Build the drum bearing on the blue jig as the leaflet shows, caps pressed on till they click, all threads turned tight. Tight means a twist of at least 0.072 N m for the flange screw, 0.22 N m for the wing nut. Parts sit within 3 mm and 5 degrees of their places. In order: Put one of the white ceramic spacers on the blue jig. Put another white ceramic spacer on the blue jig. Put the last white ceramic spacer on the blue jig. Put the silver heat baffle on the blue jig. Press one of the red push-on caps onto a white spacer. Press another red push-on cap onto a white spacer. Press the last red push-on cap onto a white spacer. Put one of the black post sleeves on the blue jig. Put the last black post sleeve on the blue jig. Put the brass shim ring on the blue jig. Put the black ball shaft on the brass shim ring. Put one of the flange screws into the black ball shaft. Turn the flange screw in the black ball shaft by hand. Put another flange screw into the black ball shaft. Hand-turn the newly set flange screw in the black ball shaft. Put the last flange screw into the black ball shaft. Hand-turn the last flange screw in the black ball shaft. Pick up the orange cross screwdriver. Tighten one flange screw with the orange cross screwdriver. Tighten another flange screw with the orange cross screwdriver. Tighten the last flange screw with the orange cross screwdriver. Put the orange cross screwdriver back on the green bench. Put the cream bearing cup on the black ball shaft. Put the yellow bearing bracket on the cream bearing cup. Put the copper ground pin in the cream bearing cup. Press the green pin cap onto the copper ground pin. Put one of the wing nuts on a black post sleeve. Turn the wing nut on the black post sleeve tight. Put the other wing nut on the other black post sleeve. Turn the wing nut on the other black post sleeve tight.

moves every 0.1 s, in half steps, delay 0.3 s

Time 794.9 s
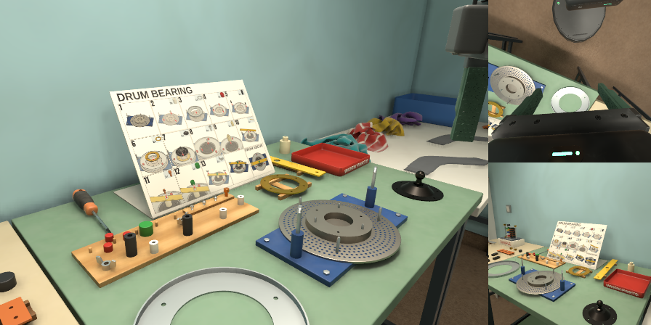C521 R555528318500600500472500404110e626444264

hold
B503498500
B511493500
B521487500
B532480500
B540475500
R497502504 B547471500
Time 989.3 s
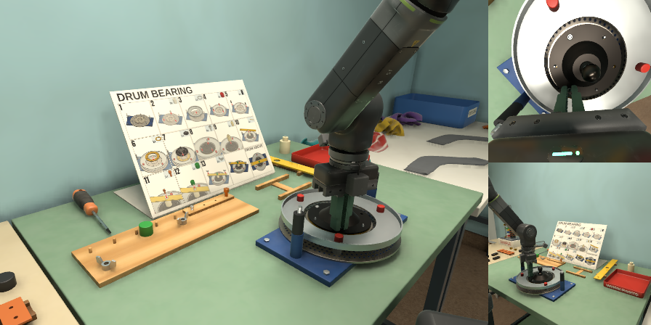C521 R550590393500600500594500533007e563453346

R500500498500616500500
R500498498500616500500
R500498498500616500500
R500498498500618500500
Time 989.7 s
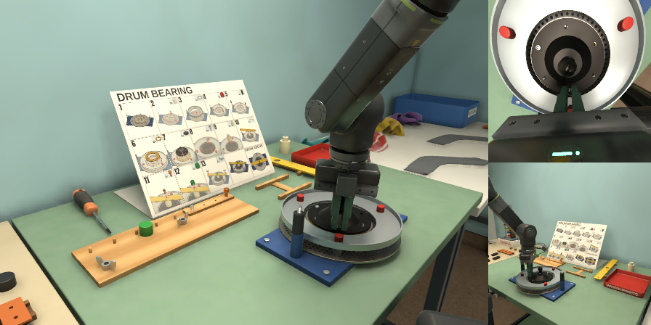C521 R550590393500600500594500465007e563453346

R500500498500618500500
R500498498500616500500
R500498498498616500500
R500500498498618500500
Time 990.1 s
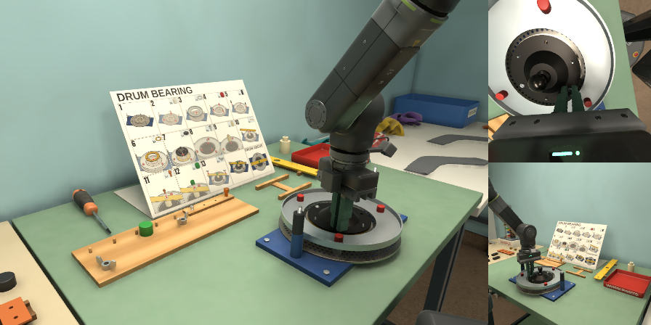C521 R550590393500600500532501405007e563453346

R500500498500618500500
R500498498500618500500
R500500498500618500500
R500500498498618500500
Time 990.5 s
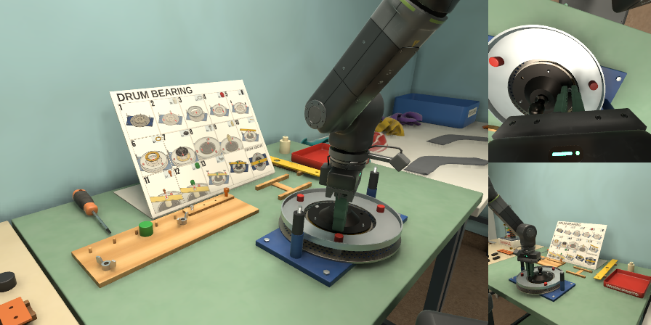C521 R550590393500600500447500415007e563453346

R500500498500616500500
R500500498500616500500
R500500498500618502500
R500500498500618500500
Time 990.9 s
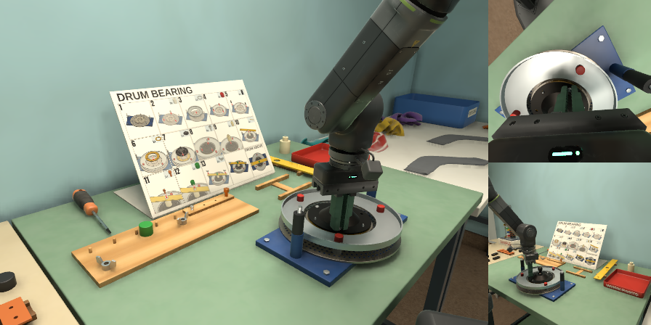C521 R550590393500600500401500488007e563453346

R500500498500616500500
R500500498502616500500
R500500498502618500500
R500500498500618500500
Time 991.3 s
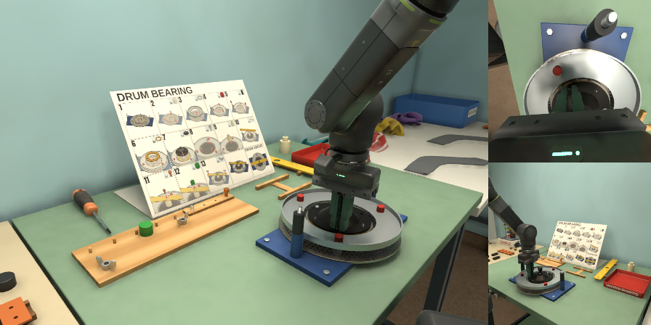C521 R550590393500600500428500570007e563453346

R500500498498610502500
R500500498500568500500
R500500498500524500500
hold
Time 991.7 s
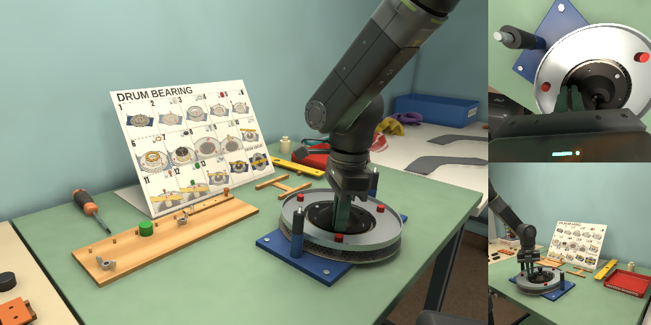C521 R550590393500600500508500600007e563453346

hold
R500500498500500500510
R500500498500500500505
hold
hold
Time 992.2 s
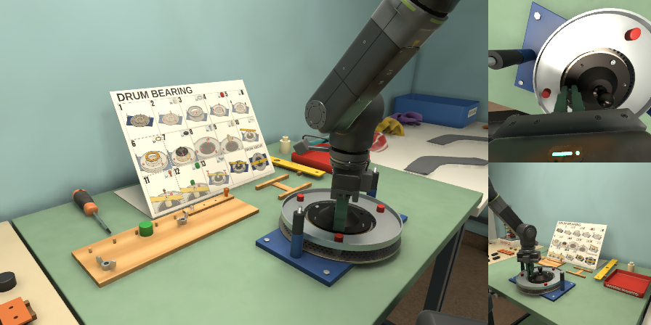C521 R550590393500600500528500596007e563453346

R502498502500474500500
R500496500500430500500
R498496498500402500500
R498496498500392500500
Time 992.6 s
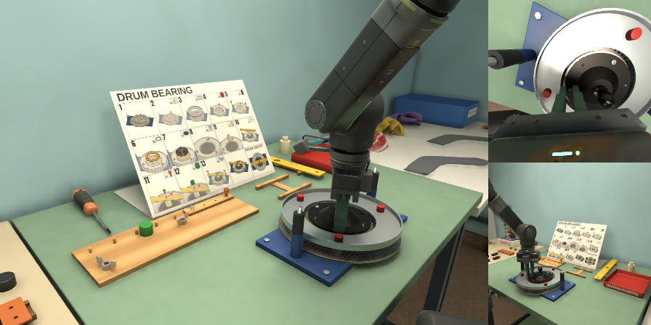C521 R550590393500600500526500597012e563453346

R498498498500392500500
R499500496500392500500
R501500496500390500500
R501498496500390500500
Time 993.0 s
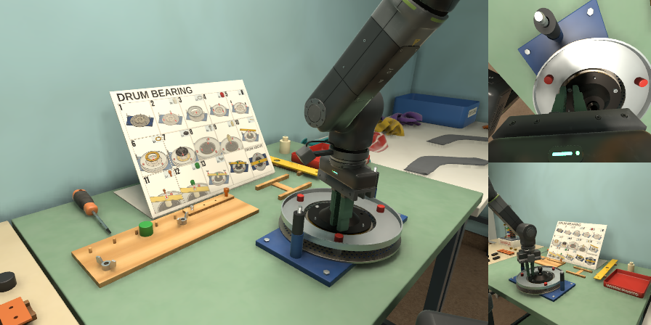C521 R550590393500600500455500589012e563452346

R503498496500392500500
R503502494500392500500
R505502497500392500500
R505502497500392500500
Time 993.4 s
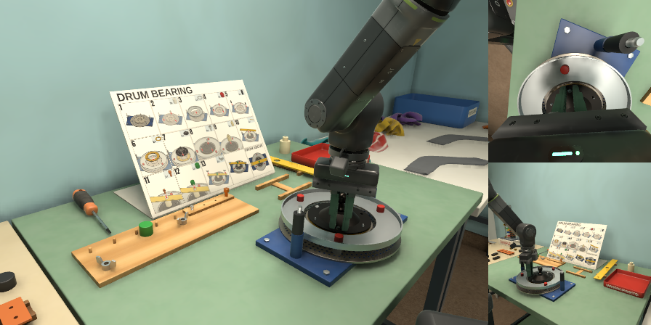C521 R550590392500600500404500527012e563452345

R504502499500392500500
R506502501500390500500
R504500501500416500488
R502500500500460500500
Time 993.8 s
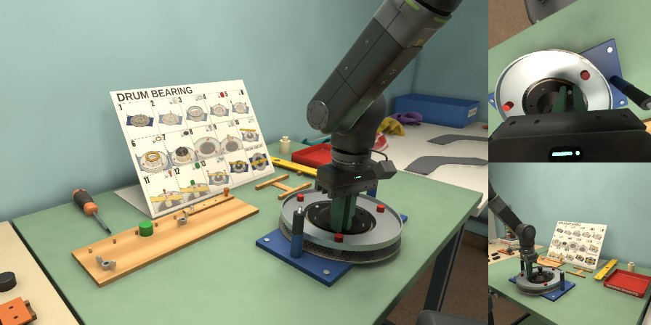C521 R551590392500600500415500447012e563452345

hold
hold
hold
hold
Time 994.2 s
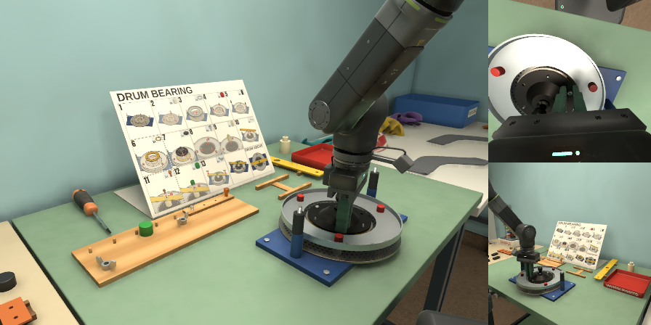C521 R552590392500600500450500413008e564452346

R498500500500526500500
R496500497500572500500
R494500497502604500500
R494500497502614500500
R494500499500614500500
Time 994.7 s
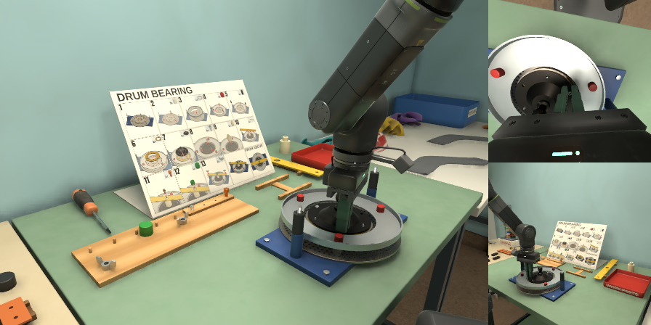C521 R552590392500600500444500417006e564452346

R494500499500614500500
R494500501502614500500
R495500503502614500500
R495500503500616500500
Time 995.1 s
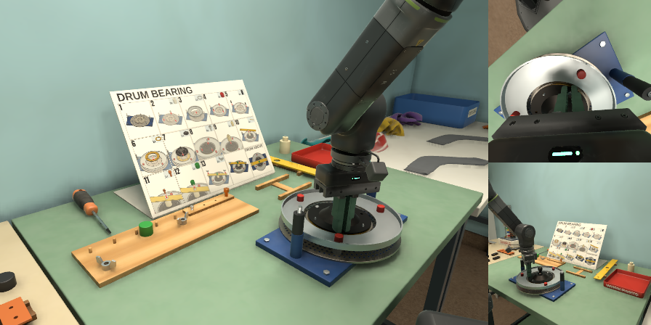C521 R551590391500600500401500484006e563452345

R497500506500616500500
R497500506500614500500
R499500506502614500500
R501500504502588498510
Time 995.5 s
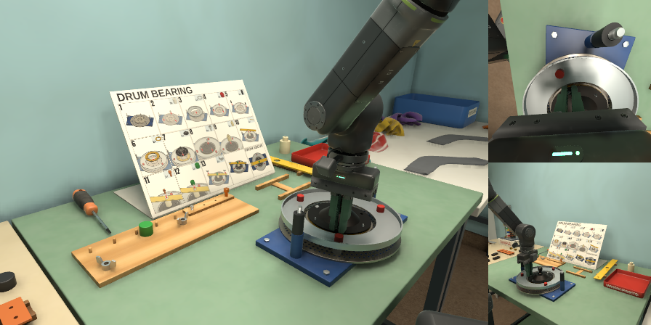C521 R549590391500600500424500565006e562453346

R502500502500542498506
R502500500500512500500
hold
hold
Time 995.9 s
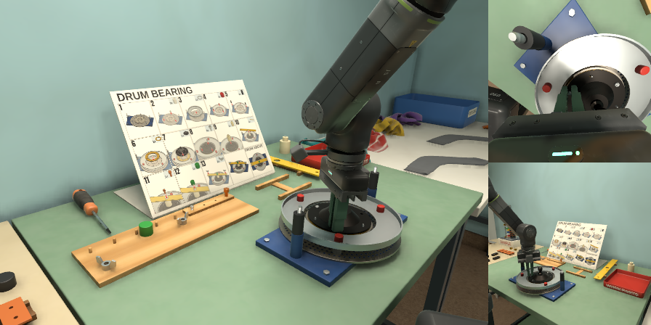C521 R549590392500600500492500600006e562453346

hold
R502500498500476500500
R503498496500432500500
R503496494500402500500
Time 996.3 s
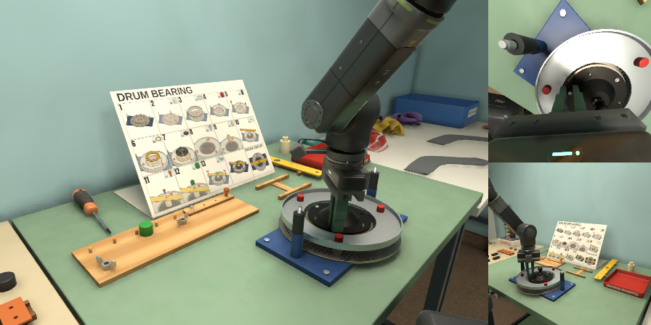C521 R549590393500600500497500600012e562453346

R503496493500392500500
R503498494502390500500
R503500494502390500500
R505500495500392500500
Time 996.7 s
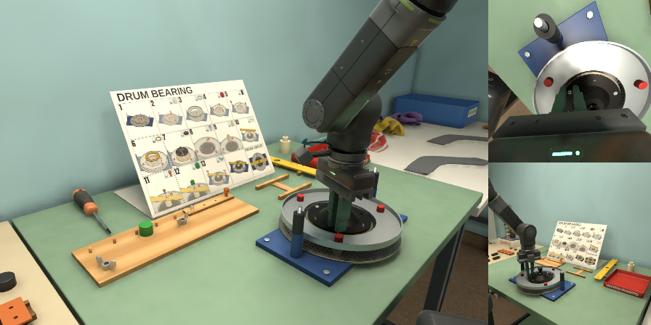C521 R549590392500600500455500589012e563453346

R507500497500392500500
R506502499500392500500
R506502499500392498500
R506502501500392498500
